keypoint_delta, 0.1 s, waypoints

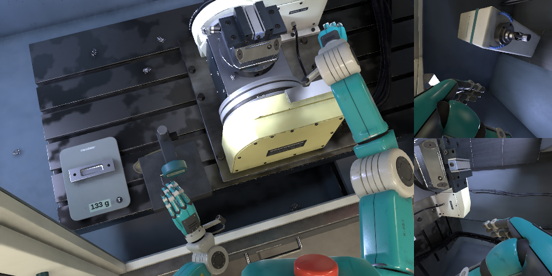R 259 762 500, 48 84 24, -30 -10 95, 63, tips 10 -8 81, 14 69 82, 3 70 83, -8 70 80, -19 69 68. L -72 896 237, -61 15 78, 0 98 -18, 58, tips 10 3 82, 14 -64 83, 3 -65 83, -8 -65 80, -19 -65 69. Camera 1200, 0 93 37, 100 0 0

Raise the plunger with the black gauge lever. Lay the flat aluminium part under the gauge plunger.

R499501500501499501501498500t500500500i500500500r500500500l500500500 L500500500500496501500505500t499500500i501500501m500500500r500501500l500501500
